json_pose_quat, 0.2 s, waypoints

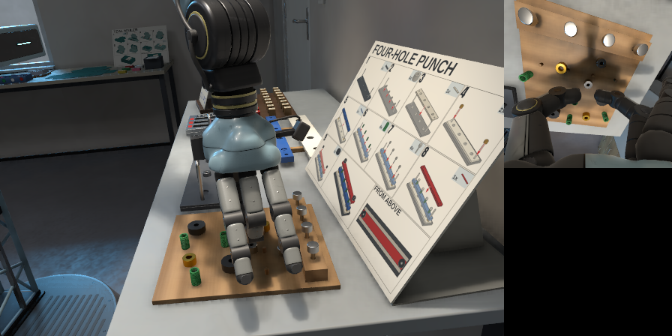R 721 -315 48, 2 -5 -100, 26 -97 6, 20, tips 0 -23 158, 30 125 157, 0 20 160, -30 125 157. Base. Camera 768 -801 360, -7 91 -40, 100 4 -8
{"arm": {"position": [0.721, -0.315, 0.048], "rotation": [0.028, 0.991, 0.129, 0.006], "gripper": 0.020, "thumb": [0.000, -0.023, 0.158], "index": [0.030, 0.125, 0.157], "middle": [0.000, 0.020, 0.160], "ring": [-0.030, 0.125, 0.157]}, "base": [0.000, 0.000, 0.000]}

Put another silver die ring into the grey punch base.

{"arm": {"position": [0.722, -0.318, 0.023], "gripper": 0.019, "index": [0.030, 0.124, 0.157], "ring": [-0.030, 0.124, 0.157]}}
